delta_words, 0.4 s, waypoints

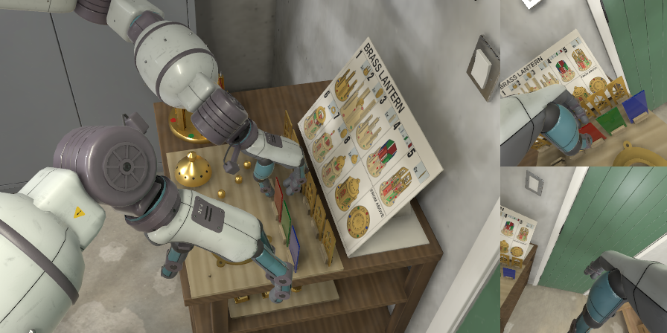R -22 681 405, 0 100 -1, 99 0 -13, 119, tips 21 -14 152, 30 130 154, 6 130 155. L 84 1001 813, 4 100 0, -97 4 -22, 23, tips 22 -36 153, 30 -79 154, 6 -80 155. Base. Camera 1109, 1 75 66, 100 -2 0

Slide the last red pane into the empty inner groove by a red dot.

R right 0t500500500m500500500 L right 0 close 12t500493500i500505500m500507499 B500500500
